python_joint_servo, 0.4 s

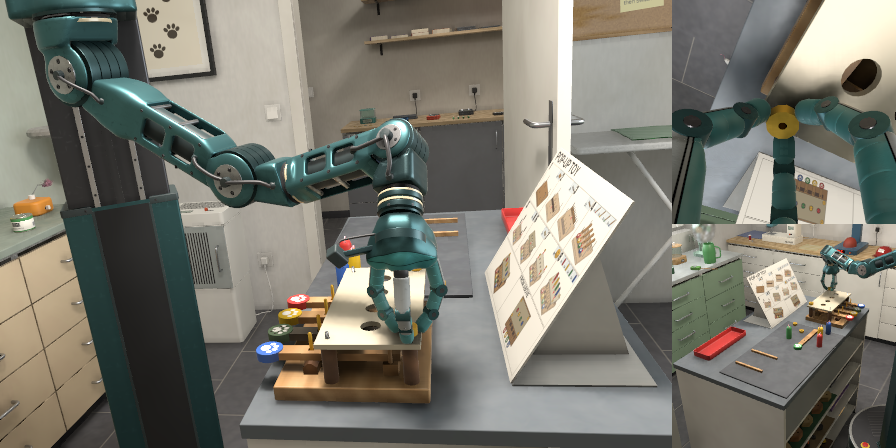R joints -45 52 53 -38 -93 -111, 528 360 115, 0 0 -100, -86 50 0, 23, tips 0 -21 153, 16 9 153, -17 10 153. Torso joints 678. Base. Camera 1151 67 466, -91 30 -28, 34 94 -10
arm.servo_j([-0.793, 0.912, 0.926, -0.668, -1.620, -1.930])
arm.gripper.move(0.023)
arm.move_thumb(0.000, -0.021, 0.153)
arm.move_index(0.016, 0.009, 0.153)
arm.move_middle(-0.017, 0.010, 0.153)
torso.move(0.678)
base.move(0.000, 0.000, 0.000)

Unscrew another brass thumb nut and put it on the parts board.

arm.servo_j([-0.799, 0.949, 0.847, -0.697, -1.663, -1.808])
arm.gripper.move(0.005)
arm.move_thumb(0.000, -0.012, 0.149)
arm.move_index(0.005, 0.003, 0.146)
arm.move_middle(-0.005, 0.003, 0.146)
